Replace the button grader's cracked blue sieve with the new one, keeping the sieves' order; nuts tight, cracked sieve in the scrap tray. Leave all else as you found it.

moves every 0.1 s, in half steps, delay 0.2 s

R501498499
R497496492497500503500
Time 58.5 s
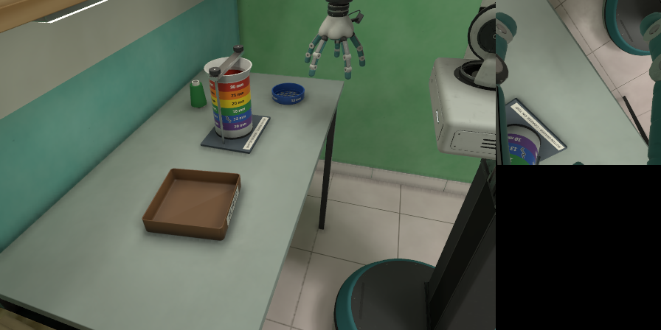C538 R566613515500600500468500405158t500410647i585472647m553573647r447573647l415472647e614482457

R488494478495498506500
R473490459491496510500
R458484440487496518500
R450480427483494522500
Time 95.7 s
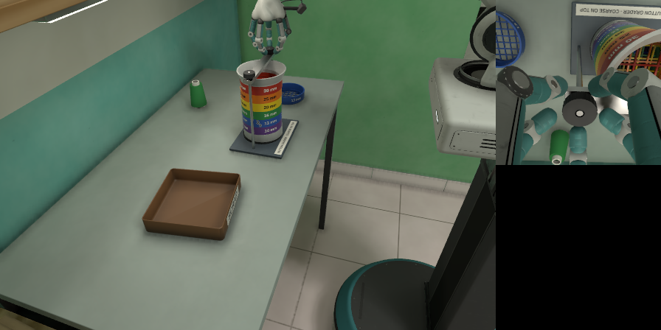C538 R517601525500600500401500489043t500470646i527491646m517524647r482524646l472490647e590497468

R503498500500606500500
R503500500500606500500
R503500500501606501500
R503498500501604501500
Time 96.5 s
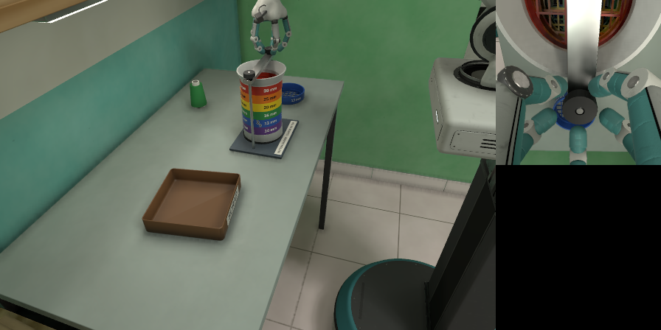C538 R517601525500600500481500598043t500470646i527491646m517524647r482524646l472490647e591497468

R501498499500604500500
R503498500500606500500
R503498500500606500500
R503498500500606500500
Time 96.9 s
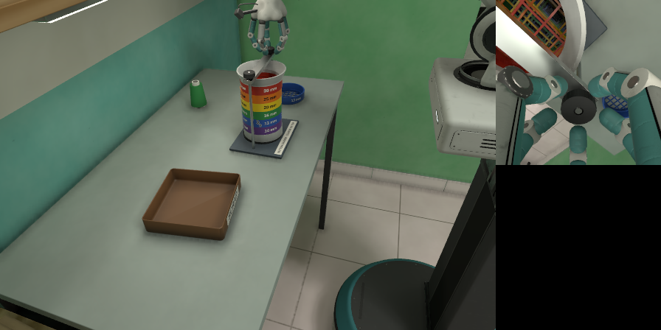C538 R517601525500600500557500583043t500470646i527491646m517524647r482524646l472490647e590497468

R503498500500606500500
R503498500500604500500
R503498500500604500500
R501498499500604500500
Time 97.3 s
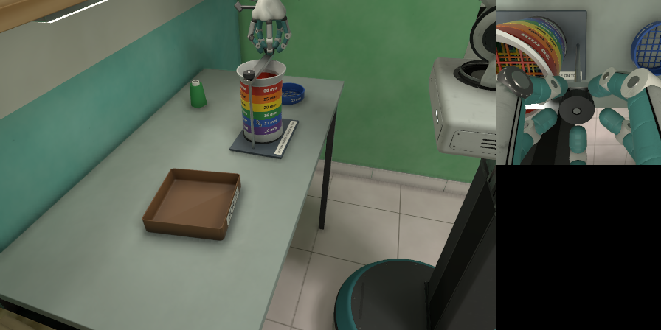C538 R517601525500600500600500507043t500470646i527491646m517524647r482524646l472490647e590497468

R501498499500578500500
R503498500500536500500
R503498500
hold
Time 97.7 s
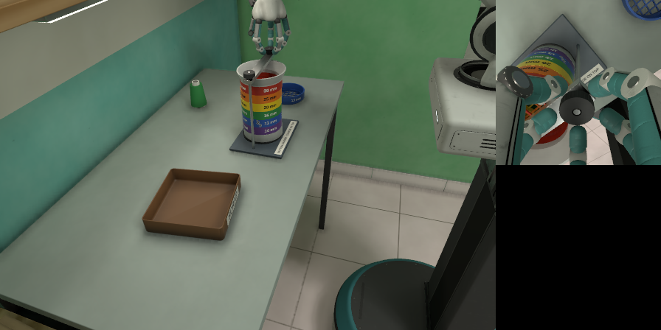C538 R517601525500600499589500455043t500470646i527491646m517524647r482524646l472490647e590497468

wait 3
R501500499
hold
hold
Ri501500501r500501501
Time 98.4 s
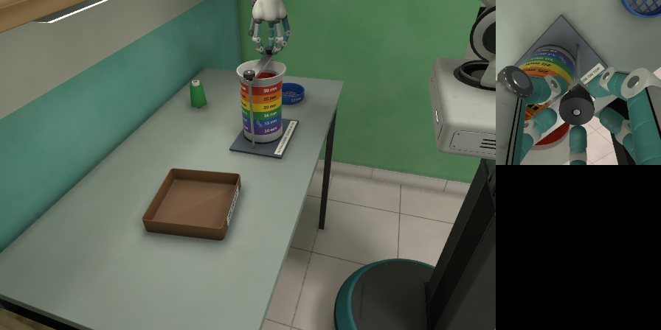C538 R517601525500600500589500454043t500470646i527491646m517524647r482524646l472490647e590497468

R504500498t500504500i498501501m498497500r502498501l504502500
R503502497t500507500i494502500m497496500r504495500l505502500
R503500497501498501500t500505500i495502500m497496500l505502500
R503498500501496501500t500505500i495502500m497496500r503495500l505502500
R503498500500494500500t500499500i495502500m497496500r503496500l505502500
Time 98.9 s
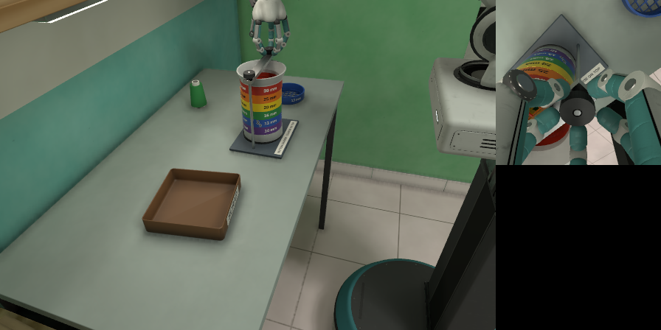C538 R517601525500600500589500454036t500475647i525492647m515521647r484521647l475492647e590497468

R503498500500486500500t500501499i498501499m499499499r501499499l502500499
R503498500500452500500t500505498i495502497m497496497r503496497l505501497
R503498500500414500500t500509496i490503494m494492494r505493495l510503494
R503498500500398500500t500510495i487504493m493489493r507490494l513505493
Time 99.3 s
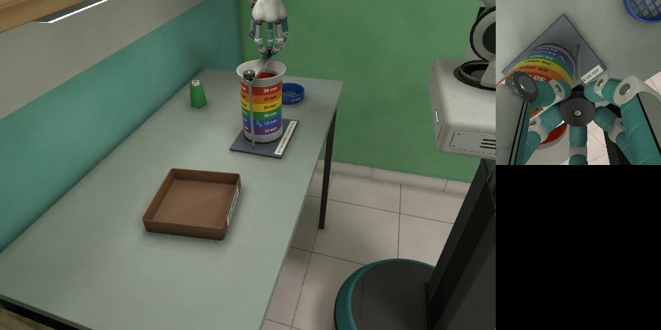C538 R517601525500600500593500464030t500476647i521494647m513518646r487518646l479493647e590497468

R504496498500396500500t500510495i486503493m493489493r507490494l513505493
R504496498500394500500i487503493
R503496497500394500500m493489494
R503496497500394500500l512505494
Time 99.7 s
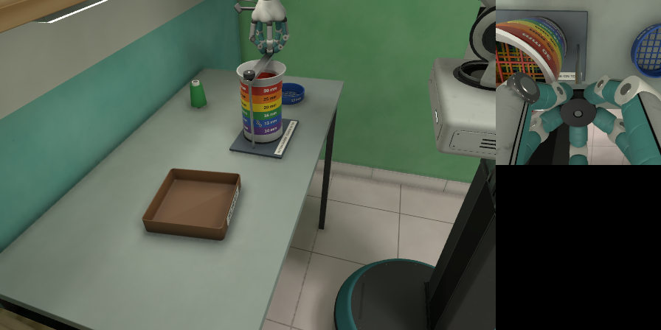C538 R517602525500600500588500547026t500478646i520494646m512517645r489516645l481493645e590497468

R503496497500394500500
R503496497500394500500
R503496497500394500500
R504496498500394500500
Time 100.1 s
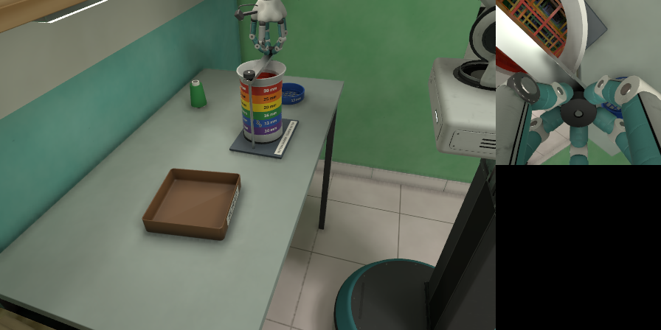C538 R517601525500600500528500596026t500478646i520495646m512517645r489516645l481493646e590497468

R504496498500394500500
R503496497500396500500
R503496497500396500500
R504496498500394500500
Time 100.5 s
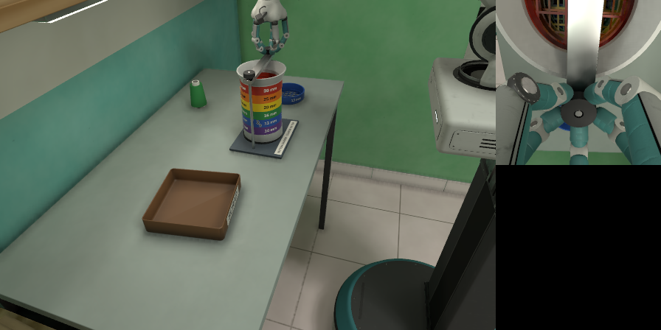C538 R516601525500600500451500587026t500478646i520495646m512518645r489517645l481493646e591497468

R506496497500394500500m494488493l511505494
R506496497500394500500
R504496498500394500500
R504496498501394499500
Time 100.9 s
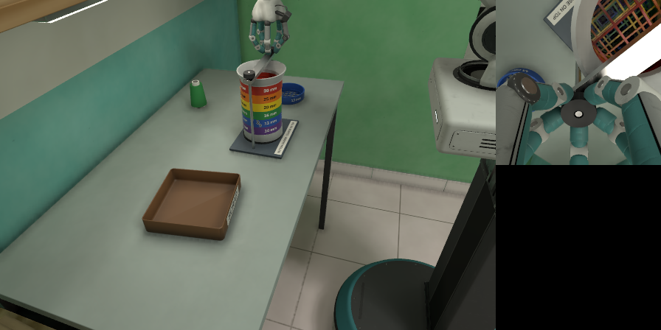C538 R516601525499600500406499535026t500479646i520495645m512518645r489517645l480494646e591497468

R506496497501394499500
R506496497500394500500
R504496498500396500500
R504496498500396500500
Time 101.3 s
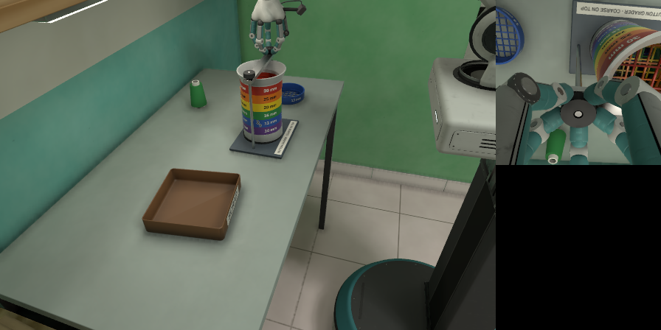C538 R516601525499600500414500448026t500479646i520495645m512518645r488517645l480494646e591497468

R504496498500394500500
R504496498500394500500
R504496498501394499500
R504496498501394499500
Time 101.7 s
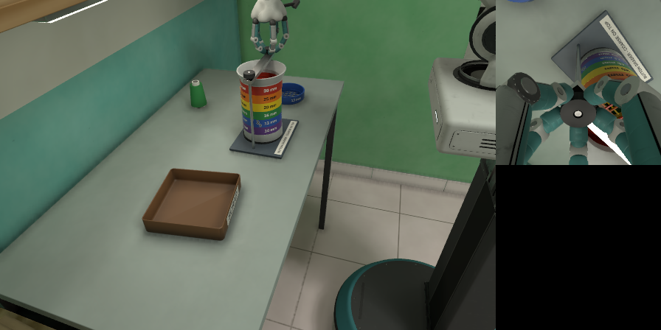C538 R516601525499600500467500406026t500478646i520495645m512517645r488517645l480494646e591497468

R504496498500394500500
R506496500500396500500
R506496500500422500500
R504496498500464500500i488502494m495488494l512506493
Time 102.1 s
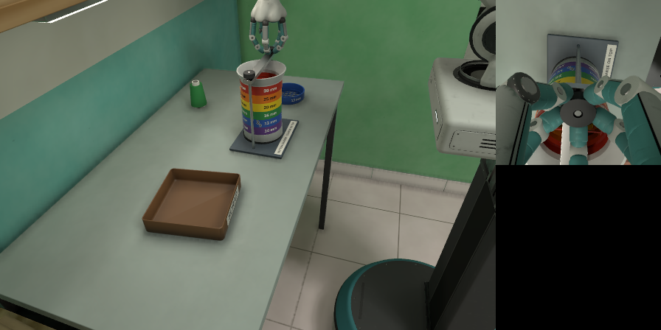C538 R516601525500600500545500411026t500478646i520494645m512517645r488516645l480493646e590497468

hold
hold
Rt500507497i491502496m496492496r504493496l508504496
R503496500500504500500t500502499i497501499m499498499r501498499l502501499
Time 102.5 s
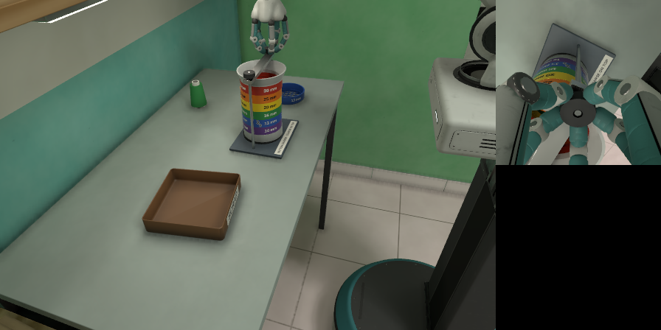C538 R516601525500600500566500425026t500478646i520494645m512517645r489516645l480493646e591497468

R503496500500510500500t500499500i501500500m500501500r500501500l499500500
R503496500500520500500r500501500
R503496500500552500500m500501500r499500500
R503496500500586500500t500500499i501500499m501501499r499500499l499500499
R503498500500602500500t500497499i503499499m502502499r498502499l497499499
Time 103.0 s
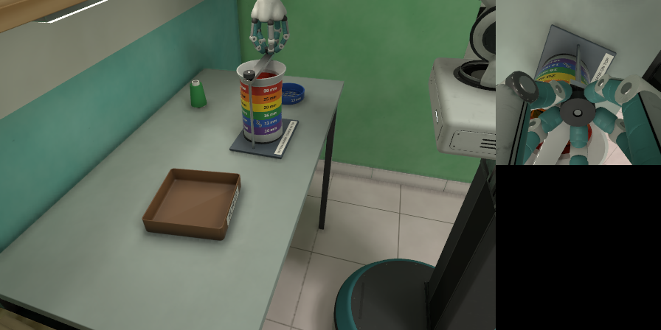C538 R517601525500600500556500417029t500476646i522493646m513518646r488518645l478493646e590497468

R503498500500606500500t500496500i504499500m502503500r497503500l496498500
R503498500500606500500t500497500r497503500l497499500
R503498500500606500500m502502501l498499501
R503498500500606500500t500499501i502499501m502502501r499502501l498499501
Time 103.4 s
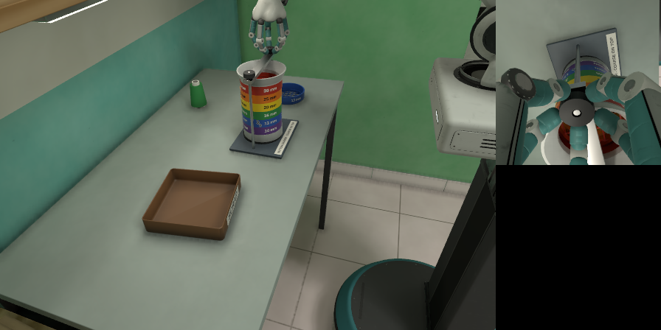C538 R517601525500600500494500400034t500473646i524493645m514520645r486520645l476492645e591497468

R501498499500604500500i502499501m502502501r499502501
R501498499500604500500
R503498500500606500500t500499500r499501501l499500500
R503498500500606500500i501499500
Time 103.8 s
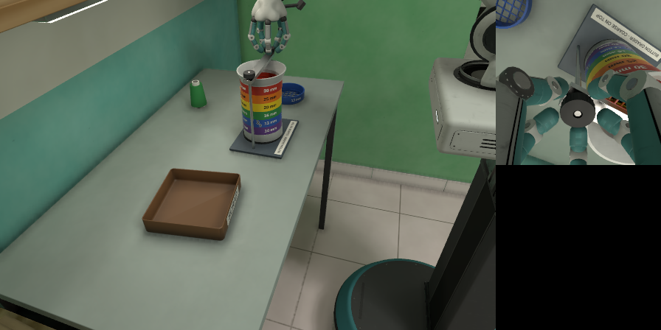C538 R517601525500600500418500442040t500471647i526492646m516523646r484523646l473491647e590497468

R503498500499604501500
R503498500499604501500
R503498500500606500500
R501498499500606500500
